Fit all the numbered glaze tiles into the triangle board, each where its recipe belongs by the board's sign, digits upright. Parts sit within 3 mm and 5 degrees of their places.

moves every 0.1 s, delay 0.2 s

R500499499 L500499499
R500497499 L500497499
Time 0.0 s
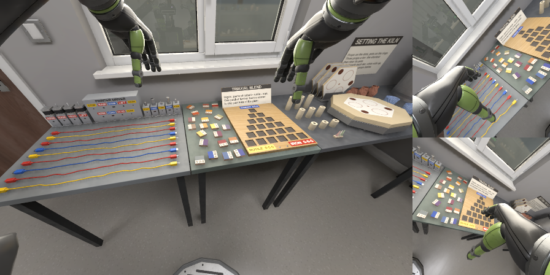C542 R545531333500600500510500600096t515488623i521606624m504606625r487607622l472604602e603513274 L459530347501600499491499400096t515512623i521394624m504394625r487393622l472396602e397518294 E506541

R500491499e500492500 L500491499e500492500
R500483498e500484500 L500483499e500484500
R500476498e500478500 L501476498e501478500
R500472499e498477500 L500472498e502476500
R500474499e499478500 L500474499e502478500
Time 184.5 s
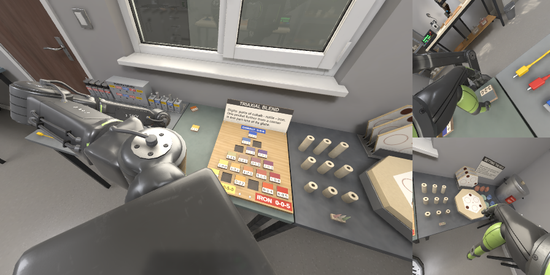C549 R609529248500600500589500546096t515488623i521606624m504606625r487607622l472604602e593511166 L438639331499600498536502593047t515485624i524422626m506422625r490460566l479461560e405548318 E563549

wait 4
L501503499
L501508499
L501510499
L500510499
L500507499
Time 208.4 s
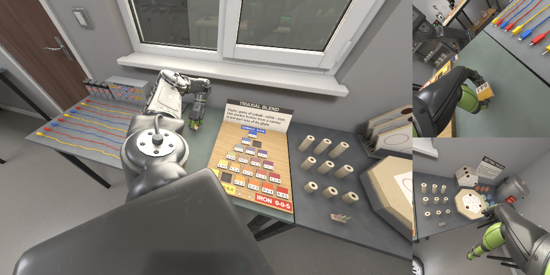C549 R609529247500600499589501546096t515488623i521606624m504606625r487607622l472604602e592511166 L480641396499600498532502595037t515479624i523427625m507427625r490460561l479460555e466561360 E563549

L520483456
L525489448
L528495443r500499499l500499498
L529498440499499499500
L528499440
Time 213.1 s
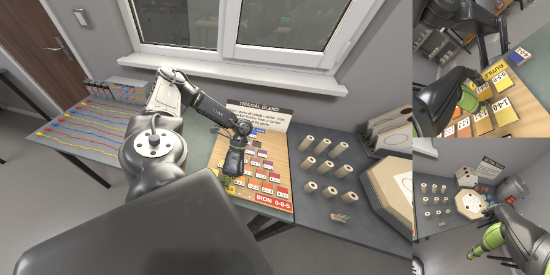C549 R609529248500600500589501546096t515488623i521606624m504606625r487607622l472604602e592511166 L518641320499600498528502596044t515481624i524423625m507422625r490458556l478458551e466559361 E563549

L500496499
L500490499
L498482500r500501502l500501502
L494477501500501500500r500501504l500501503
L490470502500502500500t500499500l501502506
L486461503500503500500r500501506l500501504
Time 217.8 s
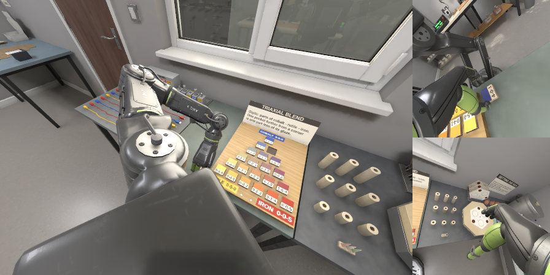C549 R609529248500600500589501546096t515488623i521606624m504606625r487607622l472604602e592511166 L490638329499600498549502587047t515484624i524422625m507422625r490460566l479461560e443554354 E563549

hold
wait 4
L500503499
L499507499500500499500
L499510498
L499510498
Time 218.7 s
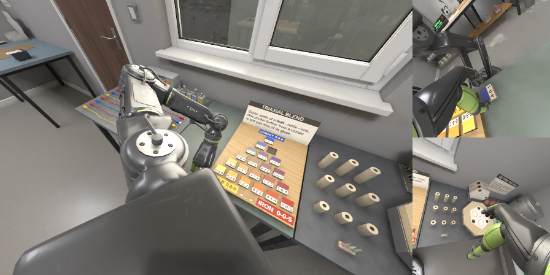C549 R609529248500600500589501546096t515488623i521606624m504606625r487607622l472604602e592511166 L490640329499600498549502587047t515484624i524422625m507422625r490460566l479461560e444555355 E563549

L500507499
L500504499t500495500i500504500m500505500
hold
Li500504500m500505500
Lt500501500i500504500m499500500
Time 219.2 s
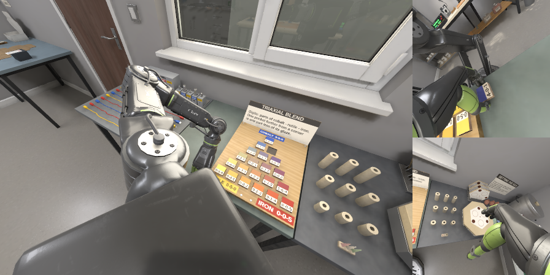C549 R609529248500600500589501546096t515488623i521606624m504606625r487607622l472604602e592511166 L490644329500600498549502587044t515483624i524423625m507423625r490460566l479461560e445555355 E563549

Lt500498500i500501500m500501500
Lt501490499i499502500m500504499r500500498l500500498
Lt501483497i499505499m500508498r500500497
Lt501483497i499507499r500500497l501500497
L500498499t501483496i499509498m499510497r500500497
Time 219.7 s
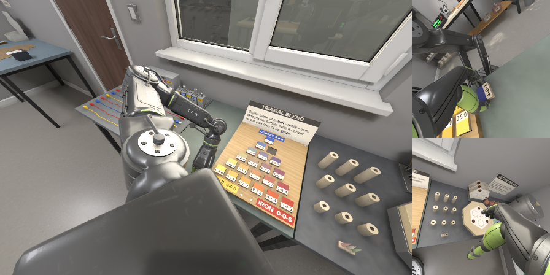C549 R609529248500600500589501546096t515488623i521606624m504606625r487607622l472604602e592511166 L490644329500600498549502587039t515481624i524426625m506427625r490460566l479461559e446556355 E563549

L500491499r500500497l501499497
L502483500r500500497
L510478502500495500500r500500497l500500498
L521477505500489500500r500500497l500500498
L536479510501482500500
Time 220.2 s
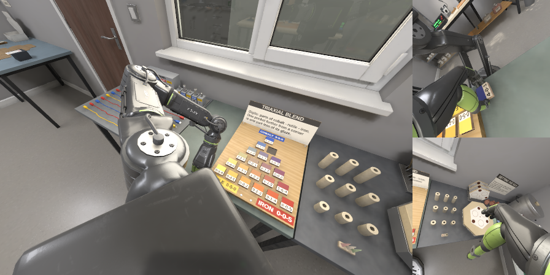C549 R609529248500600500589501546096t515488623i521606624m504606625r487607622l472604602e592511166 L490641329500600498549502587037t515479624i523427625m506427625r491460561l479460555e444555355 E563549

L549484514500476500500r499499498l500499498
L559490516500471500500
L564495518500468500500e534502511
L565498519500467499500t500483497i500508499r500499499l500499499e535501509
L565498519500467499500
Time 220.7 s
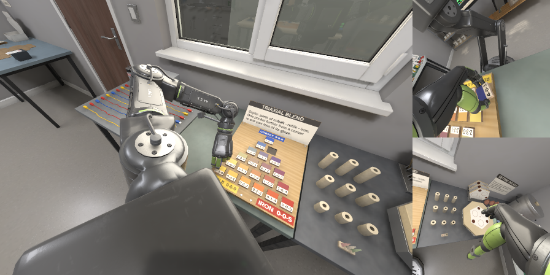C549 R609529248500600500589500546096t515488623i521606624m504606625r487607622l472604602e592511166 L511632335500600498515502599037t515479624i523427625m506427625r490459557l479459552e452556357 E563549

L565499518500466499500
L565499518501466499500t501483496r500498499
L565499519501467499500
L564500519501468499500
L558504516501471499500
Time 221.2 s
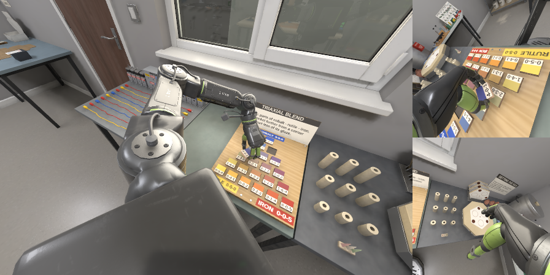C549 R609529248500600500589501546096t515488623i521606624m504606625r487607622l472604602e592511166 L546632346501600498455502589037t515479624i524427625m506427625r490458556l478458551e470557361 E563549

L549507514501475499500e533501497
L535508510501481499500
L523507507501487499500
L511505503501493500500
L505502501
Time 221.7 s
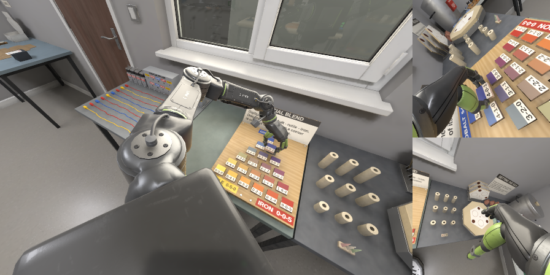C549 R609529248500600500589501546096t515488623i521606624m504606625r487607622l472604602e592511166 L575635354502600498418502557037t515479624i524427625m506427625r490457556l478458551e487559360 E563549

hold
hold
hold
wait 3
L498502499500499500500
L497506499
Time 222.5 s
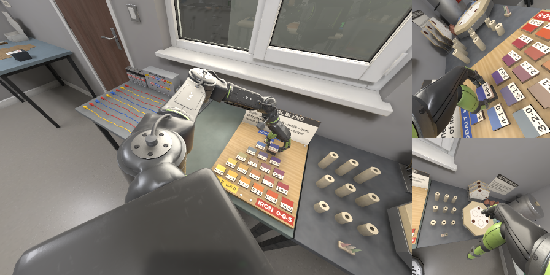C549 R609529247500600500589501546096t515488623i521606624m504606625r487607622l472604602e592511166 L578637356502600499415502552037t515479624i524427625m506427625r490457556l478458551e490559359 E563549

L498508499
L499507499
L500505499
L500503499
L500501498
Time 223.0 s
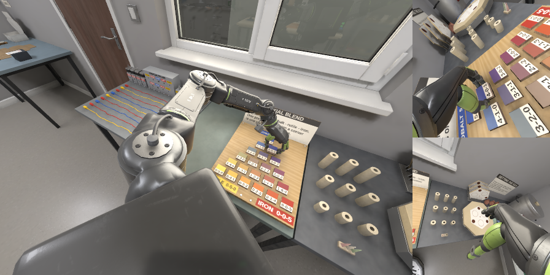C549 R609529248500600500589501546096t515488623i521606624m504606625r487607622l472604602e592511166 L577641356501600499414502551037t515479624i524427625m506427625r490457556l478458551e491561359 E563549

L499500498
hold
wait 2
Lt501491498i500504499m500504499
L500499499t500501500i500501500m500501500
Lt500502500i500498500m500498500
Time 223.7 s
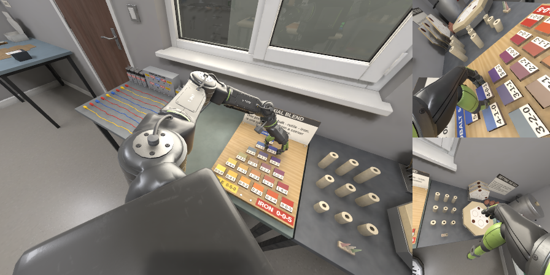C549 R609529248500600500589501546096t515488623i521606624m504606625r487607622l472604602e592511166 L577641355502600499414502551037t514479624i524427625m506427625r490457556l478458551e491562359 E563549

Lt500503500i500497500m500497500
Li500497500
Li500499500
L499496499
L499489499
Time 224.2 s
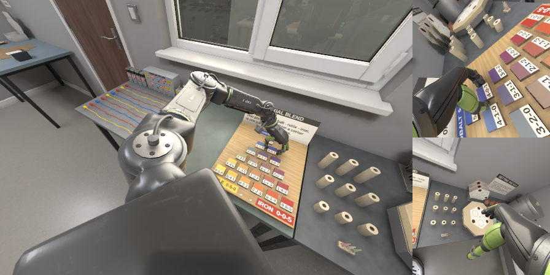C549 R609529248500600500589501546096t515488623i521606624m504606625r487607622l472604602e592511166 L578642355501600499414502551043t514482624i524424625m506424625r490457556l478458551e491562359 E563549

L499480500500503500500t500502500
L498474502500507500500t500501500r500501502l500501501
L495465506500513500500t500509500i500491500m500491500r500503503l500500503
L493454509500519500500r500502506l500501503
L492450510500523500500t501507500r500501504l501502506
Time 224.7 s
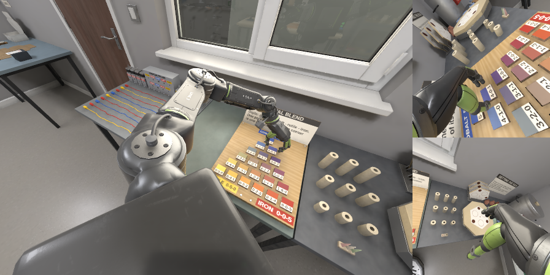C549 R609529248500600500589501546096t515488623i521606624m504606625r487607622l472604602e592511166 L577635356501600499417502555044t514483624i524424625m506424625r490457556l478458551e490559360 E563549

L492454510500523500500
L494463508500519500500i500499500r500500502
L496475505500514501500r500500502l500500502
L497486502500509501500r500500502
L499493501r500500502
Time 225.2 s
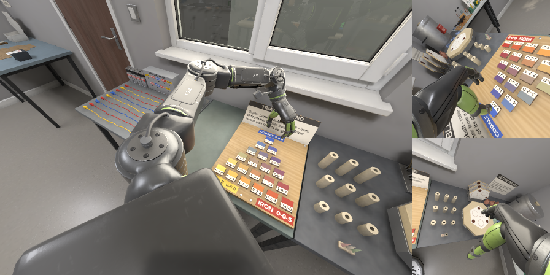C549 R609529248500600500589501546096t515488623i521606624m504606625r487607622l472604602e592511166 L574612362502600499442502582062t515492624i524415625m506415625r490460562l479461558e493553359 E563549

L499497500r500500502
Lr500500502
hold
hold
hold
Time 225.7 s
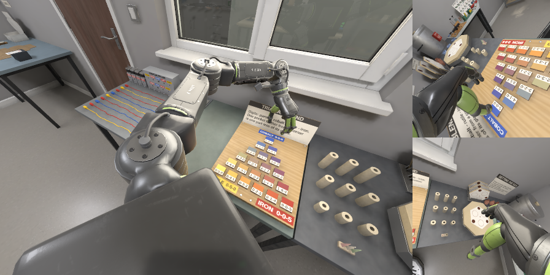C549 R609529247500600500589501546096t515488623i521606624m504606625r487607622l472604602e592511166 L573609363501600498449502586062t515492624i524415625m506415625r490460565l479461559e495552359 E563549

hold
hold
hold
hold
hold
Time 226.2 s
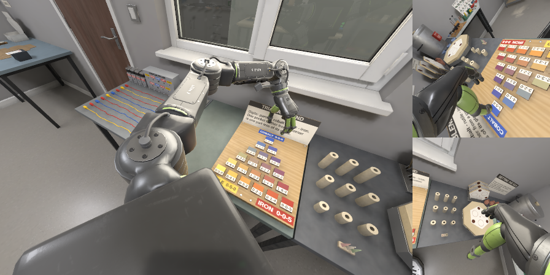C549 R609529247500600500589501546096t515488623i521606624m504606625r487607622l472604602e592511166 L573609363501600498449502586062t515492624i524415625m506415625r490460566l479461559e495552359 E563549

done
